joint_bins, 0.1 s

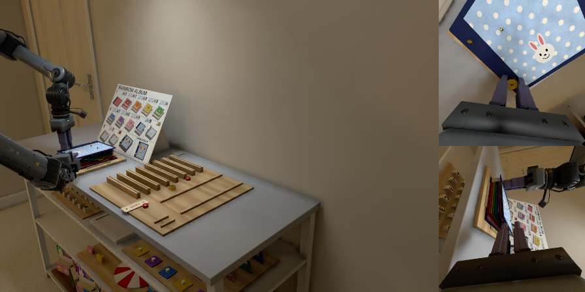R joints -23 22 -22 79 -28 38 79, 299 -89 84, 64 77 -5, -1 7 100, 13. L joints 52 27 -96 91 -65 -34 -84, 352 110 69, 0 0 -100, -79 -61 0, 22. Torso joints 632. Base. Camera -158 -1316 555, 66 67 -34, 71 -70 -1

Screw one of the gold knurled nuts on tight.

128 128 128 128 128 128 128 36 128 128 127 128 128 128 127 46 128 128 128 128
